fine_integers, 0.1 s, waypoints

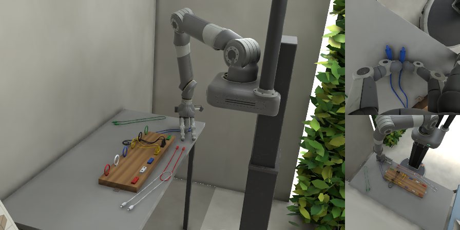R 370 -368 4, 1 0 -100, -44 90 0, 0, tips 0 -13 158, 30 124 157, 0 8 160, -30 122 160. Base. Camera -93 1482 851, 26 -89 -37, -95 -30 6
36953,-36756,379,-7105,30534,25,0,0,-1287,15816,3034,12438,15723,0,788,16036,-3034,12154,15986,0,0,0

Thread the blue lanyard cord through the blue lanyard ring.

36953,-36756,879,-7124,30542,63,0,0,885,14209,3034,11728,16334,0,-2422,13280,-3034,11745,16343,3,0,1
